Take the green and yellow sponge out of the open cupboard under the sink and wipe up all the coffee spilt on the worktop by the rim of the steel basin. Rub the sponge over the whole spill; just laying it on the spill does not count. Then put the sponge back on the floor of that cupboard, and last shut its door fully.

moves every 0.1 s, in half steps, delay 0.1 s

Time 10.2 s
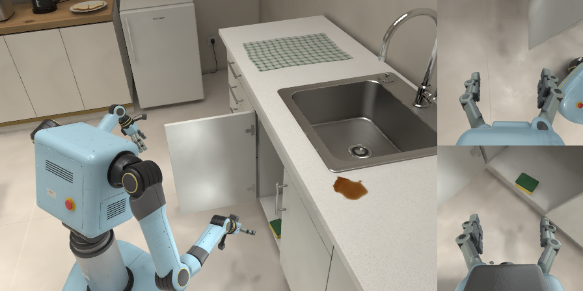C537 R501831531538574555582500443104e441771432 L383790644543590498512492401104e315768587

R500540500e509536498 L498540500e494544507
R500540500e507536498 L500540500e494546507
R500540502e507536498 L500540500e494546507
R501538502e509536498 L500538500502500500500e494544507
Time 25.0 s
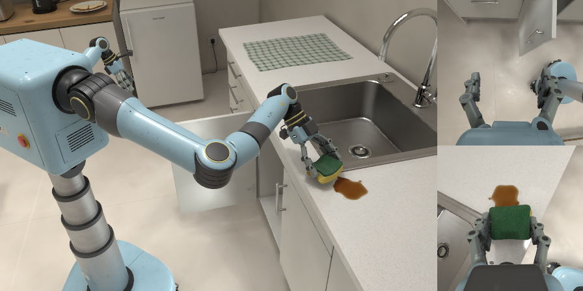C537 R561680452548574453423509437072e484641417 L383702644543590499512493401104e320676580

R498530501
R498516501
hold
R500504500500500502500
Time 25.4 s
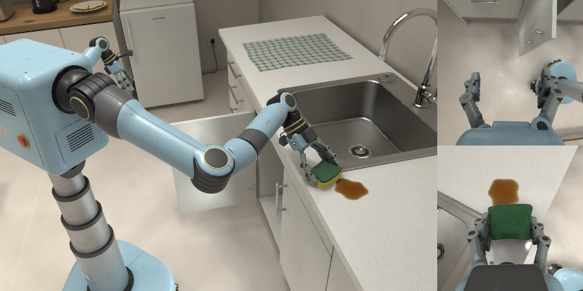C537 R560684453548574453423509436072e483644418 L383702644543590499512493401104e320676580

hold
hold
R510502486
R521502472
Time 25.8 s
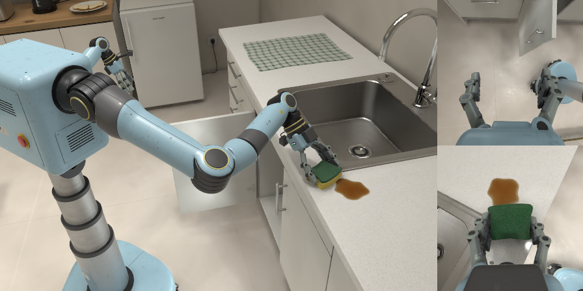C537 R561684452548574453423509436072e484643418 L383702644544590499512493401104e320676580

R536502455
R547502444
R550502438
R550500438
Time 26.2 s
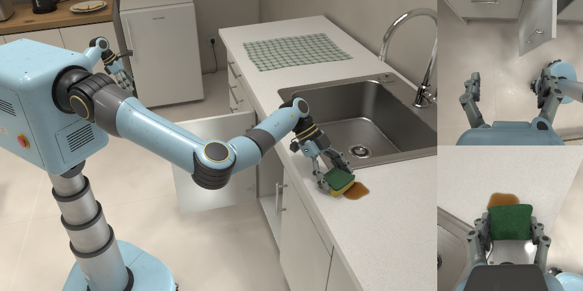C537 R570685441547574452423508436072e485636415 L383702644544590499512493401104e320676580

R550500438
R551500445
R542500473
R527500509
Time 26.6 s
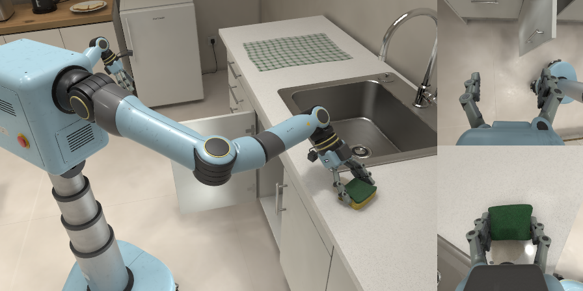C537 R581685431547574453423508437072e486637416 L383702644543590499512493401104e320676580

R496500540
R465500557
R449500564
R449502564
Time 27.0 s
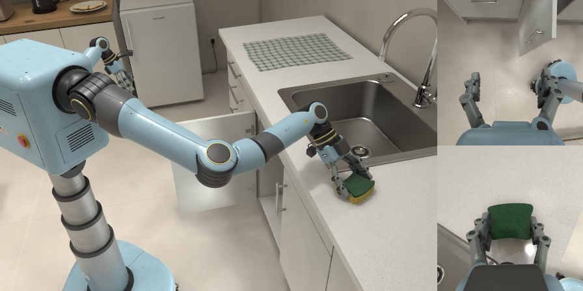C537 R574684442548574452423509436072e485642420 L383702644543590499512493401104e320676580

R469502560
R494502550
R520500511
R539500468
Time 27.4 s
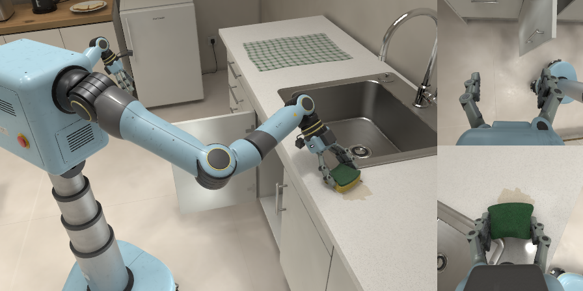C537 R574685449548574452423508436072e485648426 L383702644543590499512493401104e320676580

R549500444
R552500439
R554500447
R550500463
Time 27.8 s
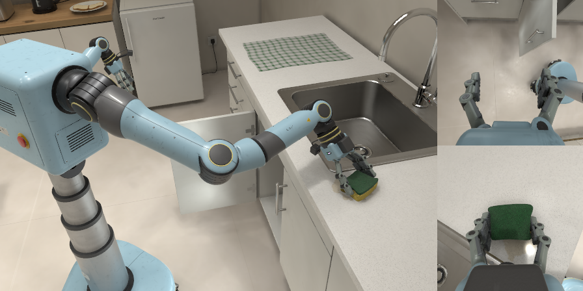C537 R585685437547574453423508436072e487645428 L383702644544590499512493401104e320676580

R521500505
R488500542
R464500563
R453500567
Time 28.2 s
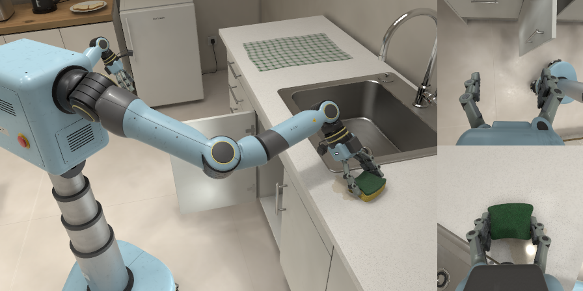C537 R583684444548574453424509436072e487648432 L383702644543590499512493401104e320676580

R449500566
R450496560
R461468540
R475436519
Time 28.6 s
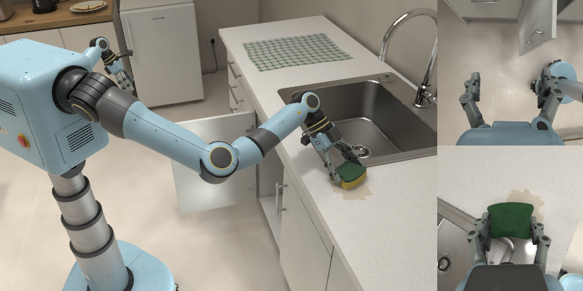C537 R575682454548574452424509436072e486651432 L383702644543590499512493401104e320676580

R483412486
R487404462
R490416458
R492436467
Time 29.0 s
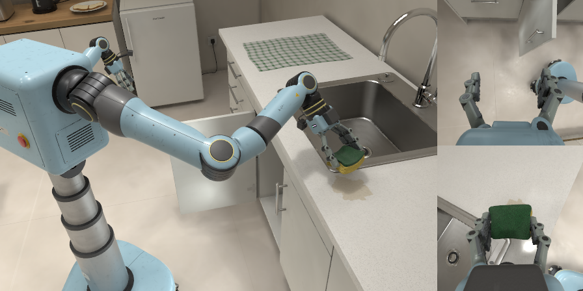C537 R573663447548574453424509436072e488638423 L383702644544590499512493401104e320676580

R496464483
hold
R498498500
hold
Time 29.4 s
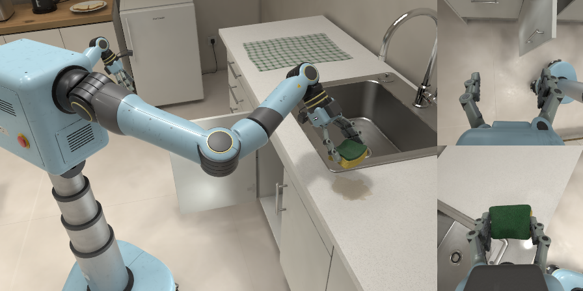C537 R572660446548574453424508436071e488633419 L383702644543590499512493401104e320676580

hold
hold
R500500500
R493504511497498495500
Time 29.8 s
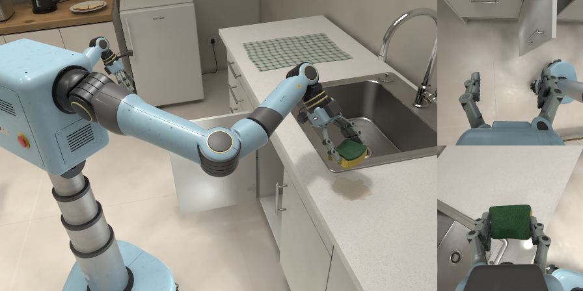C537 R572660446548574453424508436071e488633419 L383702644543590499512493401104e320676580

R479514528492496490500
R461524548487492485500
R449528566486488480500
R439528573487484478500
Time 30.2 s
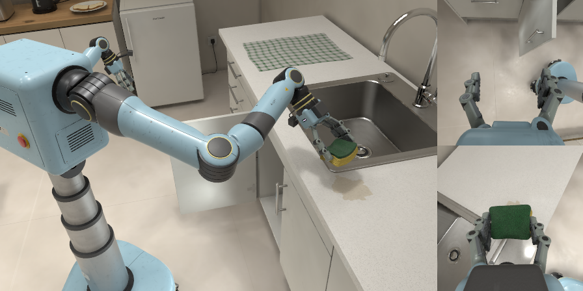C537 R563665457560563451430512430071e486640420 L383702644543590499512493401104e320676580

R434526574489480479500
R428524573492478484500
R425522570495478486500
R422522567497478489500
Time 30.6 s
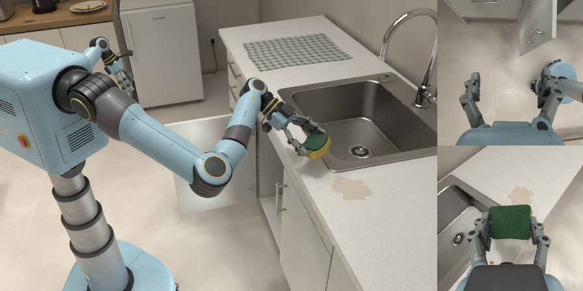C537 R548670473575552459444516419071e479657424 L383702644543590499512493401104e320676580

R418524564498478491500
R419528562499478496500
R419534560500480500500
R424544559501480504500
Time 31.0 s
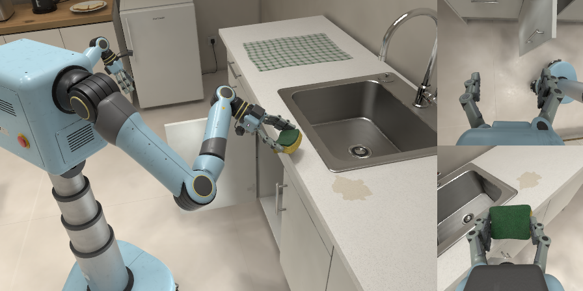C537 R531676486581550471457517411071e465675431 L383702644543590499512493401104e320676580

R431556561500480510500
R442566562499480512500
R451574564499482514500
R458578564498482516500
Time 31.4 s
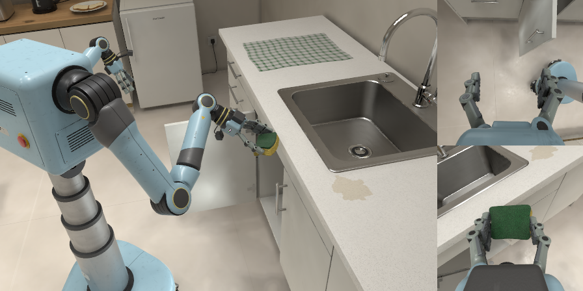C537 R520688498580556480467514407071e446690443 L383702644543590499512493401104e320676580

R460578564498482518500
R460580562500480518500
R461580565502480517500
R465572557500484516500
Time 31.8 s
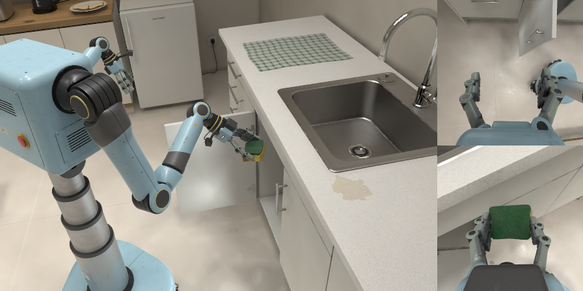C537 R510707513574567491480509402071e431695453 L383702644543590499512493401104e320676580

R472558547501486513500
R483538529502490509500
R493518511
hold
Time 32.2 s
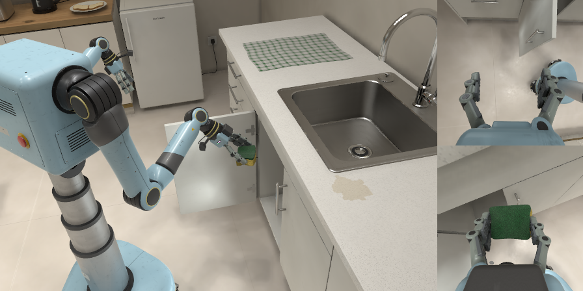C537 R507714518571571495485509402071e426696457 L383702644543590499512493401104e320676580

hold
hold
hold
hold
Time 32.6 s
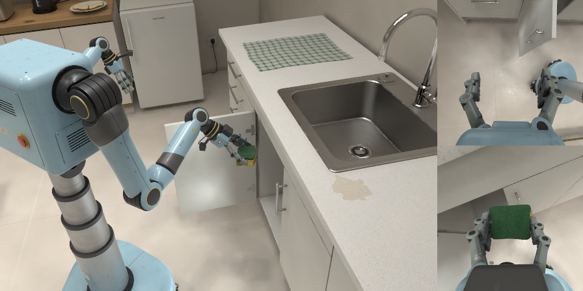C537 R507714518571571496485509402071e426696457 L383702644543590499512493401104e320676580

R500498498
hold
hold
hold
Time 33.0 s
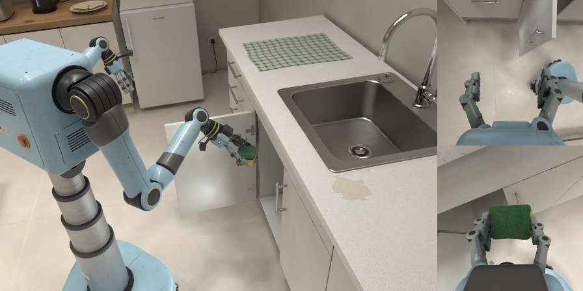C537 R507714518571571496485509402071e426696457 L383702644543590499512493401104e320676580

L500502500
R500504500 L499506498
R500512500e500514502 L499512498e500514500
R498520500e500524502 L500520500e501524502
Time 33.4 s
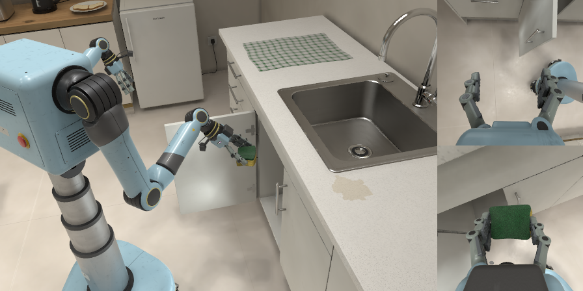C537 R507716518571571495485509402071e426697457 L383704644543590499512493401104e320677580

R498528500e502532500 L500528500e501530502
R500530500e502534500 L500530500e501534502
R500538498e502540500 L499538498500500502500e501542502
R500544498e502544500 L500544500e501546502
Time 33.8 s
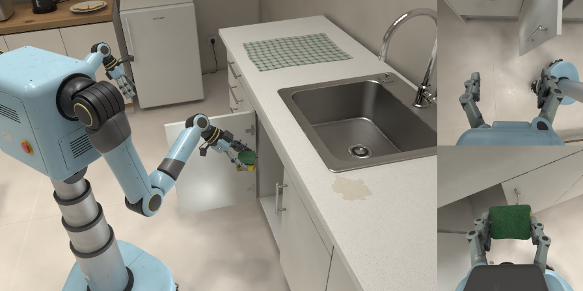C537 R507722518570571496485509402071e426704456 L383711644543590499512493401104e320685580

R500550500e500544500 L500550500e500548502
R500552500e498544500 L500550500e496548499
R498548500e500544500 L500548500e496548501
R498546500e500544500 L500546500e498548501
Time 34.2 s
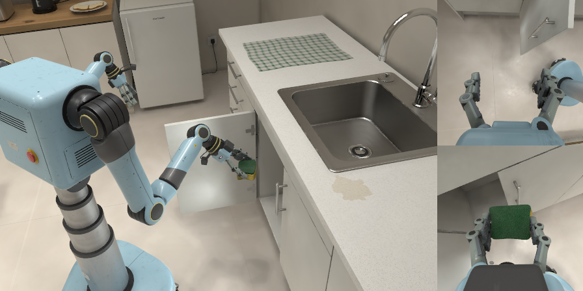C537 R507734518570571495485509402071e426714456 L383723644543590499512493401104e320695580

R500542500e502544500 L500542500e497546503
R500540500e504544501 L498540500e497546503
R500544498498500501500e502544500 L500544500e497548503
R498542500e502544500 L500544500e497548503
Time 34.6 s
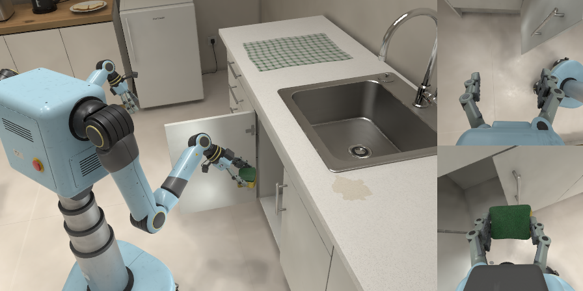C537 R507744518570571495485508401071e426723456 L383733644543590499512493401104e320705581

R500542500500500500500e500544500 L500544500e497546503
R500540500e500542498 L498540500e497546503
R500542498e500542498 L499542498e497546503
R500542500e500542500 L500542498e497546503
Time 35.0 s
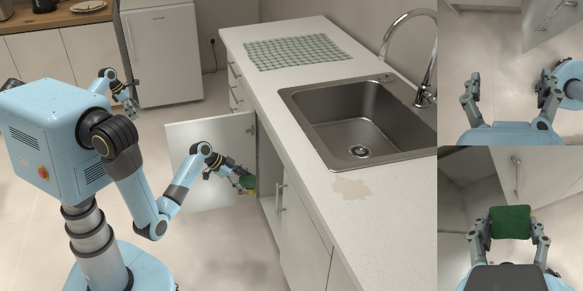C537 R507753518570571495485508401071e426733456 L383742644543590499512493401104e319715581

R500540500e502542500 L500542500e499546504
R498538500e502542500 L500538500e499544506
R498540500e502542500 L500538500e497544505
R500544500e500542500 L500544498e497546503
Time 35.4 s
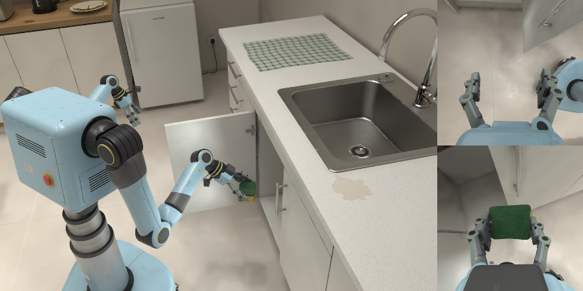C537 R507761518570571495485508401071e427742456 L383749644543590499512493401104e319725582

R500544500e502542499 L500546498e497546503
R500542498e502542499 L498542500e497546505
R499540498e502542499 L498538500e496544507
R498538500e502542500 L500540500e497544505
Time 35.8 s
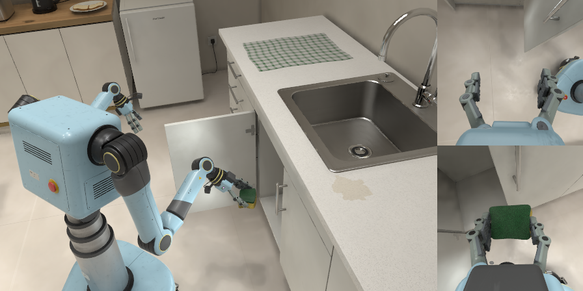C537 R507770518570571495485508401071e427751455 L383759644543590499512493401104e318735583

R500538500e502542500 L500540500e499544506
R500542500e502542500 L500542500e497546505
R500542500e502542499 L500542500498500500500e497546505
R500540500e504542499 L500540500e496544507
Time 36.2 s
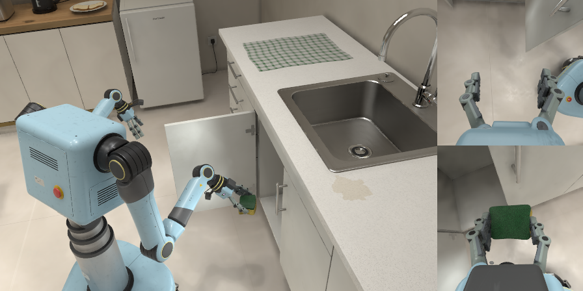C537 R507779518570571495485508401071e427760455 L383768644543590498512492401104e317745584

R500540500e504542499 L500540500e497546505
R500542500e502542499 L499542498e495548503
R500542500e502542499 L499544498e495548503
R500542498e502542499 L500542500e497546505
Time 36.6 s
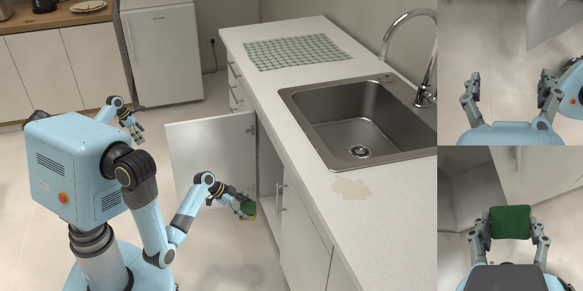C537 R507789518570571495485508402071e428769455 L383778643543590498512492401104e316755585

R499542498e502542499 L500540500e497546505
R498540500e502542499 L500538500e496546507
R500540500e504542501 L500540500e494546507
R500542500e504542499 L500544500e495546505
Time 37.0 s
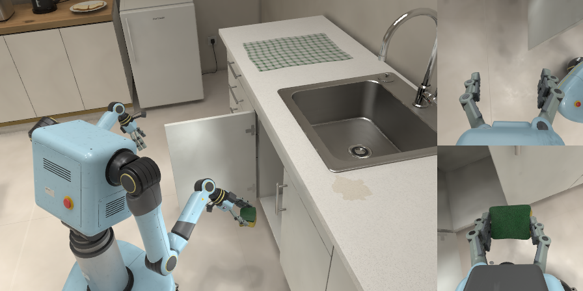C537 R507798518570571495485508401071e428778455 L383787644543590498512492401104e315764586

R500542500e504542499 L500542500e495546505
R500542502e502542500 L498542500e494546507
R500540500e502542499 L500540500e494546507
R500540500e504542499 L500538500502500500500e494546507
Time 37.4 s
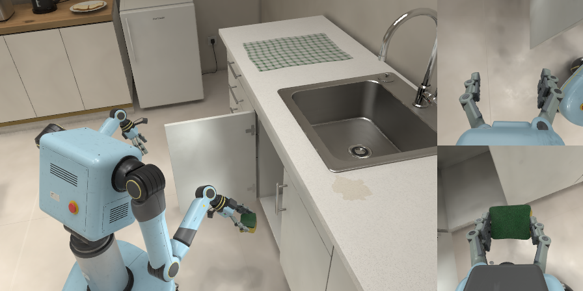C537 R507807518570571495485508401071e429787454 L383796644543590498512492401104e314774588

R500536500e506542499 L500534500e494544509
R500530500e508542500 L500530500e493542513
R500522500e506534499 L500522500e493532511
R502516500e504522501 L500516500e494522507
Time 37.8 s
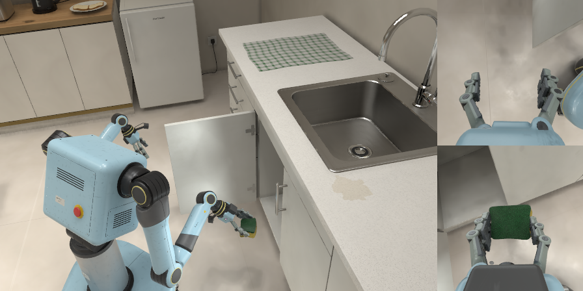C537 R507813518570571495485508402071e430795454 L383801644543590499512493401104e312783590

R502508500e502510500 L500508500e497510503
L500504500500500498500
hold
hold
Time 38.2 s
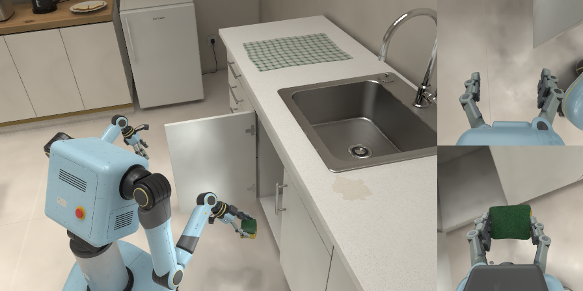C537 R507813518570571495485508402071e431796454 L383802644543590499512493401104e311784590

R500502500
hold
R500502502
R512516511500498498500
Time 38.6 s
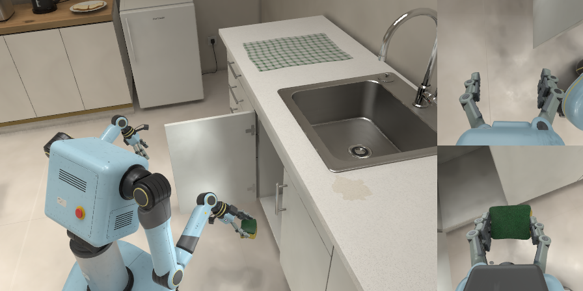C537 R507814518570571495485508402071e431796455 L383802644543590499512493401104e311784590

R527532525499496498500
R542546539496496499500
R550556549496494499500
R555562555496492499500
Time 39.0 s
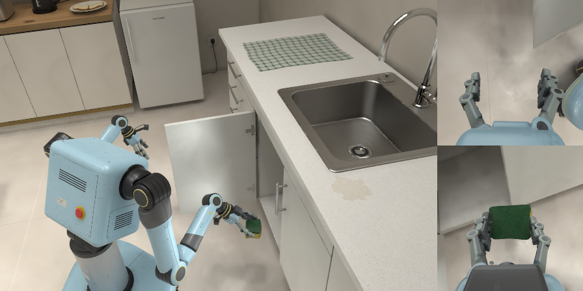C537 R517825527571570496489506401071e435798462 L383802644543590499512493401104e311784590

R556562555496492499500
R560558556496490501500
R561558554496488501500
R561558554497486503500
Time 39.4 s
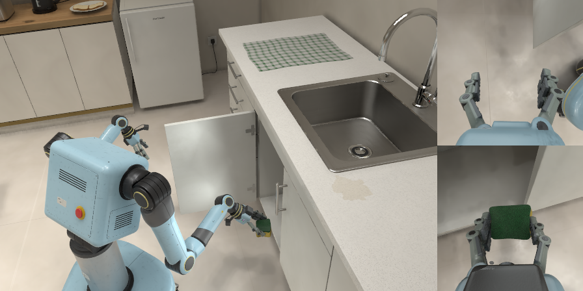C537 R530838539571570498495502400071e443798473 L383802644543590499512493401104e311784590

R561560554499486504500
R563560553501482504500
R562562548505480505500
R561564544509478506500
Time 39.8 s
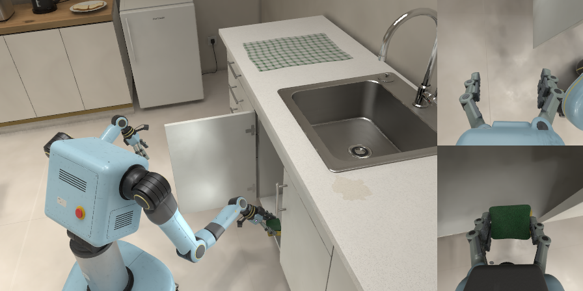C537 R541849549569572506506502400071e454795484 L383802644543590499512493401104e311784590

R558564539513478507500
R554560530511484507500
R549552520
R536544511
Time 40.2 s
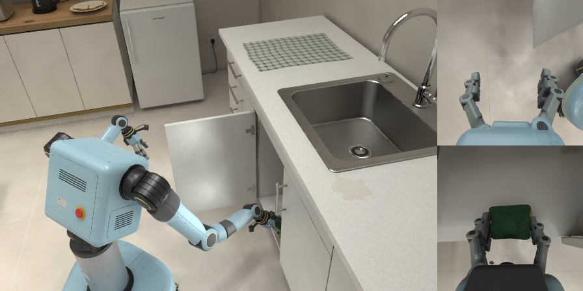C537 R553863556565574517516509402071e465789494 L383802644543590499512493401104e311784590

R525538506502498500500
R514530503
R506520501500500500532
R500512500500500500500
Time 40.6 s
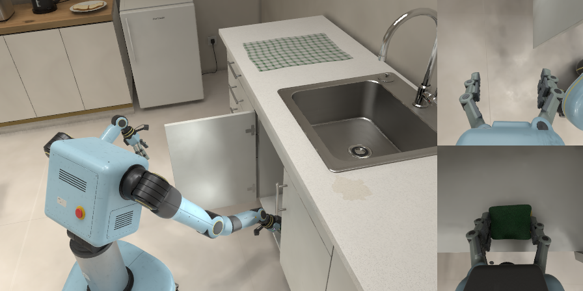C537 R557869557565574518517509402074e470784502 L383802644543590499512493401104e311784590

hold
hold
hold
hold
